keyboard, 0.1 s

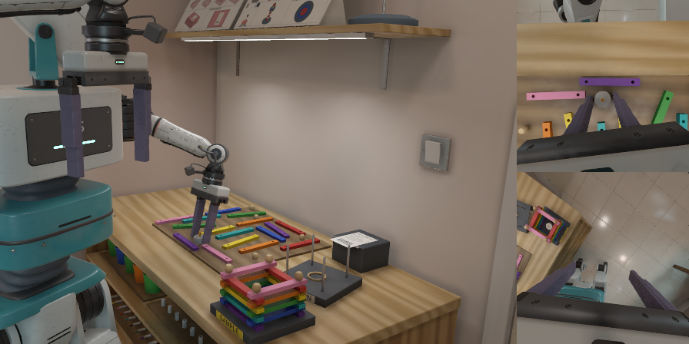R -224 166 765, 0 100 0, -49 0 -87, 128. L -160 544 1450, -18 97 -16, -68 -1 74, 48. Base. Camera 572, 1 23 97, 100 -3 0

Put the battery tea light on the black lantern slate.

L> x14
